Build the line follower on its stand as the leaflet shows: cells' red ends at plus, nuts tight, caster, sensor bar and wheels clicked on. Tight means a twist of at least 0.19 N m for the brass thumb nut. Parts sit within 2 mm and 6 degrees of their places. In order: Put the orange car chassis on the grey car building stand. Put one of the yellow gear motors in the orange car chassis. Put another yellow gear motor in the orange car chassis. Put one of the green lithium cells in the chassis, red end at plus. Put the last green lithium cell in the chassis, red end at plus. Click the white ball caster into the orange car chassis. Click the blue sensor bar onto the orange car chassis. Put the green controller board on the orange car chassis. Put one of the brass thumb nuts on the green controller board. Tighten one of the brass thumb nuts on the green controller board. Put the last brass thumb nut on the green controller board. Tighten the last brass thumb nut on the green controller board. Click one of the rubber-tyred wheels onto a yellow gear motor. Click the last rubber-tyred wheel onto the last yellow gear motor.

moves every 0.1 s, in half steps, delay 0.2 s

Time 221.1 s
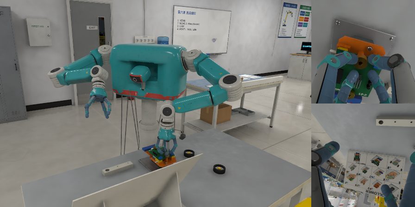C517 R433591508505579438595477479096t500445623i596500609m500555623r407500612e367561574 L515633496500600500527500404025t500519623i520500623m500481623r481500623e584554496

L500498502498390500500t500497500i497500500
L500496502500390500500t500497498i494500497m500506497r506500497
L500496502500388500500t500499500i499500500m500501500r501500500
L502498502500388500500t500497498i494500497m500507497r506500497
L502498502500390500500t500493497i490500495m500511495r511500495e504520511
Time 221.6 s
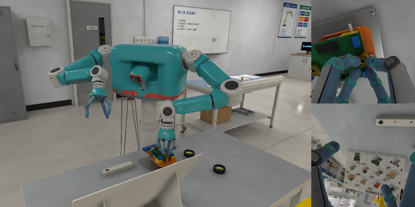C517 R433591509505579438595477479096t500445623i596500609m500555623r407500612e367561574 L515633496500600500597500474012t500513622i513500622m500488622r488500622e586561499

L500496502500390500500t500501501i502500501m500499501r499500501
L500496502498390500500t500502501i502500501m500499501r498500501
L501498504500388500500t500504503i505500503m500495503r495500503
L500496502500388500500t500499500i499500500m500501500r501500500
L502496502500390498500t500494497i493500496m500508496r508500496
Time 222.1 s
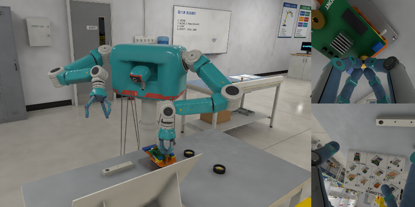C517 R433591509505579438595477479096t500445623i596500609m500555623r407500612e367561574 L515633497500600500572500570010t500513622i512500622m500490622r489500622e587568503

L500498502500390498500t500499500i501500501m500498501r499500501
L500498502498388500500
L500496502498388500500t500503502m500495502e500530520
L500496502498390500500
L500496502500390500500
